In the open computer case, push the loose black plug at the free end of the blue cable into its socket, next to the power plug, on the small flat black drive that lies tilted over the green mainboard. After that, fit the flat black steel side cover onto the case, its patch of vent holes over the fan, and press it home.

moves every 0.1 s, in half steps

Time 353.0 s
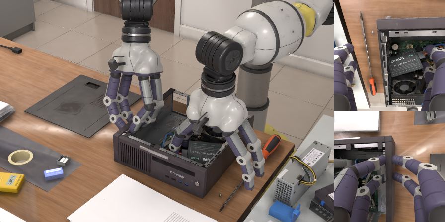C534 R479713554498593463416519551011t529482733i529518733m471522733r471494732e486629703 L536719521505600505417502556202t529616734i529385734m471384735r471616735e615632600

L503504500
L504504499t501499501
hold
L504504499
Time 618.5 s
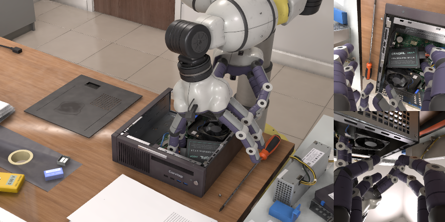C534 R551698545493551414600505495050t530462735i529538735m471538735r471463734e484620703 L536714527527596498410526536202t530616735i529385734m471384735r471616735e601629608

R489516468
R487512472e516508494 Lt500499500
R484512474e513508494
R486506483
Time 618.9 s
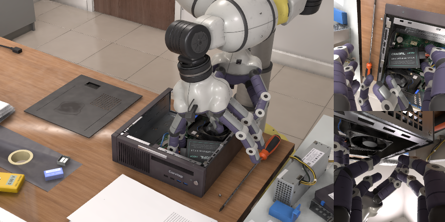C534 R548701538492550414600505494050t530462735i529538735m471538735r471463734e488623701 L536714527527596498410526536202t530615735i529385734m471384735r471616735e601629608

hold
R497498497
hold
hold
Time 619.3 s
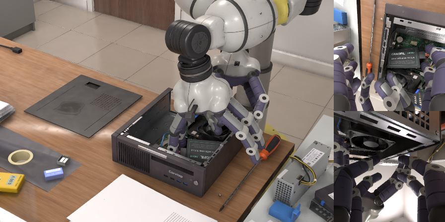C534 R547701538493550414600505494050t530462735i529538735m471538734r471463734e488624701 L536714527527596498410526536202t530615735i529385734m471384735r471616735e601629608

hold
Lm500501499
hold
R497502497
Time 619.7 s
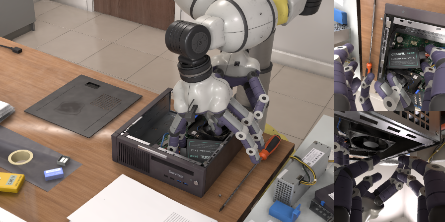C534 R547702538493550414600505494050t530462735i529538735m471538734r471463734e488624701 L536714527527596498410526536202t530615735i529385734m471385734r471616735e601629608

R495504497
R495506497 Lm500500501
R495506497
R497506497
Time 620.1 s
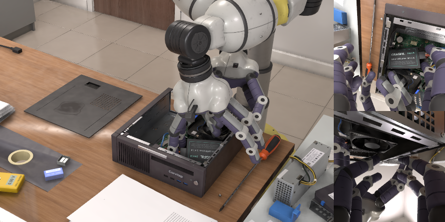C534 R546703537492550414600505494050t530462735i529538735m471538735r471463734e488624701 L536714527527596498410526536202t530615735i529385734m471384734r471616735e601629608

R496506498
R495506497
R495504497 Lt499500500
R497504497
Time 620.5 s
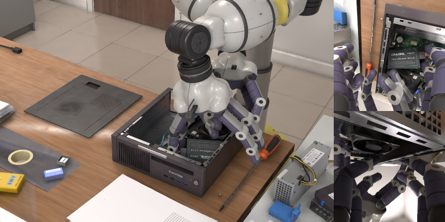C534 R545704536492550414600505494050t530462735i529538735m471538735r471463734e488625701 L536714527527596498410526536202t529615735i529385734m471385735r471616735e601629608

R499504498
R497504500
R497504500
R497504500
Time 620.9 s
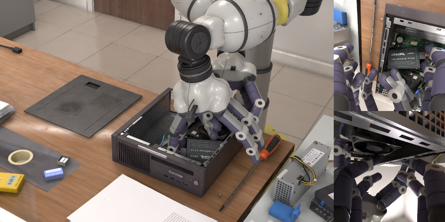C534 R545704536492550414600505494050t530462735i529538735m471538735r471463734e488626701 L536714527527596498410526536202t529615734i529385734m471385735r471616735e601629608

Lt500500501
R499502498
R499502498 Lt501500500
R499502498
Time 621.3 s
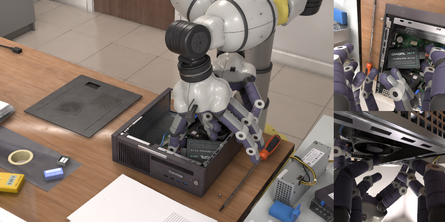C534 R544705536492550414600505494050t530462735i529538735m471538735r471463734e488626701 L536714527527596498410526536202t529615735i529385734m471385735r471616735e601629608

R497502500
hold
hold
hold
hold
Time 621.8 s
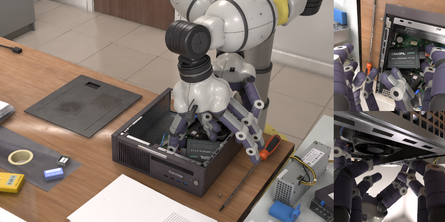C534 R544705536492550414600505494050t530462735i529538735m471538735r471463734e488627701 L536714527527596498410526536202t530616735i529385734m471385735r471616735e601629608

R500502497
hold
R500502500 Lt499499500
Rt499500500
